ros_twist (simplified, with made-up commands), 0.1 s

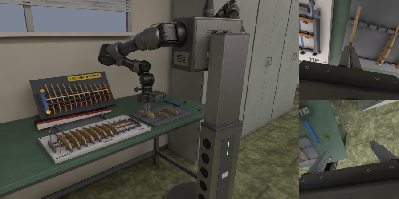R 493 -387 1138, 0 0 -100, 13 -99 0, 110. L 269 255 893, 0 0 -100, 15 -99 0, 5. Base. Camera -877 934 1383, 82 -50 -29, -52 -85 0

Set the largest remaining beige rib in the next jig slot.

right_twist: {linear: {x: 0.000, y: 0.000, z: 0.000}, angular: {x: 0.00, y: 0.00, z: 0.00}}
right_gripper: {position: 0.110}
left_twist: {linear: {x: -0.036, y: 0.242, z: 0.022}, angular: {x: 0.00, y: 0.00, z: 0.00}}
left_gripper: {position: 0.000}
cmd_vel: {linear: {x: 0.000, y: 0.000}, angular: {z: 0.00}}
